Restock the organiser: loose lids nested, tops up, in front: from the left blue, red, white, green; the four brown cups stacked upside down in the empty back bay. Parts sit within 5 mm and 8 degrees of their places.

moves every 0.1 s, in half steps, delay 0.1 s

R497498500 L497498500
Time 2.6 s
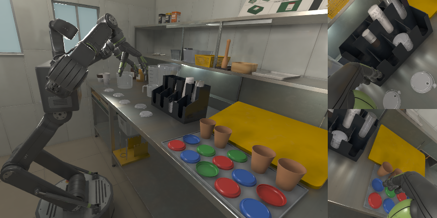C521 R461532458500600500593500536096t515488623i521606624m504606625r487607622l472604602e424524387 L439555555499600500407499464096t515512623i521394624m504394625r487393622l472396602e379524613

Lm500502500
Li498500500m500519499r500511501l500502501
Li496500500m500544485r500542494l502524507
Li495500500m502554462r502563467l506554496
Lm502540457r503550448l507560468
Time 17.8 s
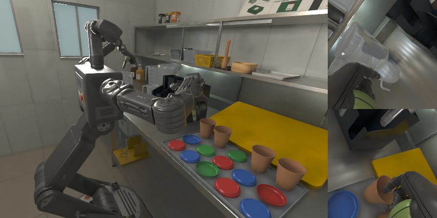C521 R548586453516599494536499593050t515502625i516590626m506544572r490540563l479539557e500550364 L430549619492598515412500452072t515512623i515394624m506457574r490460566l479461560e353546587

R537582438500482500500l500500502
R531584445500486500500
R526580454500490500500
R518564471501494498500
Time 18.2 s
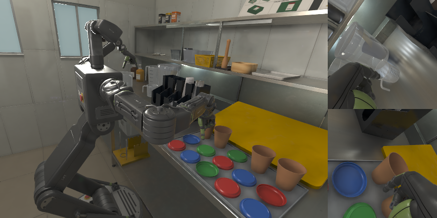C521 R555602442516599496527499596055t515499624i515595625m506543574r490540566l479539560e496553361 L430549619492598515412500452072t515512623i515394624m506457574r490460566l479461560e353546587

R511544483
R503520493
hold
hold
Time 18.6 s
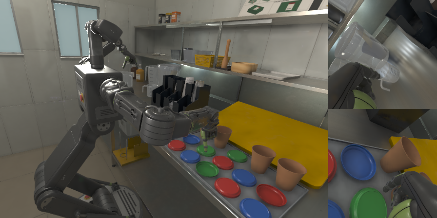C521 R558613437517598497524499597055t515499624i515595625m506543574r490540566l479539560e495553360 L431549619492598515412500452072t515512623i515394624m506457574r490460566l479461560e353546587

hold
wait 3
R499498502
hold
hold
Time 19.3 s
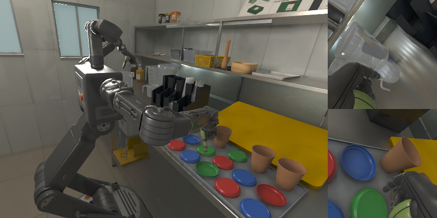C521 R558612437517598497524499597055t515499624i515595625m506543574r490540566l479539560e495553360 L430549619492598515412500452072t515512623i515394624m506457574r490460566l479461560e353546587

R500498500
R502500501
R504504501
R506508502499500502500
R505508504
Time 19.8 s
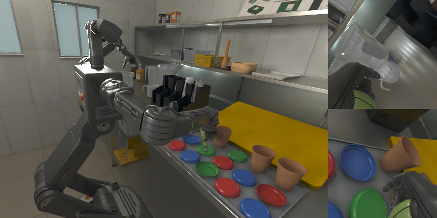C521 R559613437517598497524499597055t515499624i515595625m506543574r490540566l479539560e496553361 L430549619492598515412500452072t515512623i515394624m506457574r490460566l479461560e353546587

R503508505
R505510504
R505510504
R505508504
